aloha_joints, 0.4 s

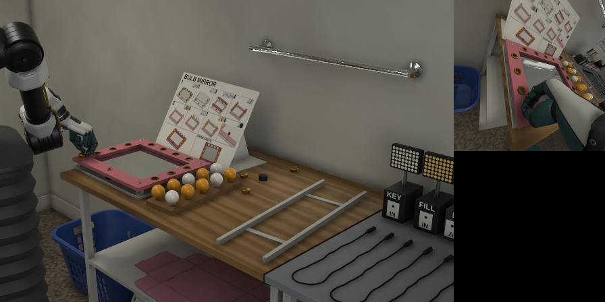R joints 25 12 69 -26 -104 102, 447 -434 59, 0 -1 -100, -38 -93 1, 1, tips 25 46 119, 24 61 125, 6 64 125, -10 41 60, -22 41 54. Torso joints 399. Base. Camera -1563 92 779, 83 -45 -34, -48 -88 -1
[0.440, 0.203, 1.199, -0.462, -1.809, 1.788, 0.01, 0.025, 0.046, 0.119, 0.024, 0.061, 0.125, 0.006, 0.064, 0.125, -0.010, 0.041, 0.060, -0.022, 0.041, 0.054, 0.399, 0.000, 0.000, 0.000]

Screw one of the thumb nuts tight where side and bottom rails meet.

[0.220, 0.261, 1.498, -0.364, -1.533, 1.285, 0.41, 0.013, 0.019, 0.124, 0.024, 0.072, 0.125, 0.006, 0.073, 0.125, -0.010, 0.040, 0.066, -0.021, 0.039, 0.058, 0.399, 0.000, 0.000, 0.000]
